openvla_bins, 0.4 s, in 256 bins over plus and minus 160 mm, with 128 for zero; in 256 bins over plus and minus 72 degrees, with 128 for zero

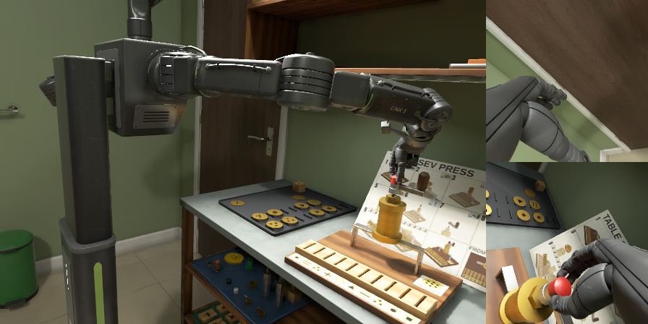R 389 38 818, -6 97 23, 22 -21 95, 20, tips 13 21 104, 20 54 105, 5 54 105, -9 34 53, -18 32 48. L -464 -342 1528, 10 85 52, -46 50 -73, 81, tips 13 10 103, 18 -89 104, 3 -90 105, -11 -90 102, -24 -88 86. Base. Camera 1304, 6 -97 -24

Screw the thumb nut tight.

128 128 128 123 204 146 13 129 132 126 128 126 127 128 126 127 128 128 126 128 128 126 127 128 128 128 128 128 255 128 128 128 128 128 128 128 128 128 128 128 128 128 128 128 128 128 128
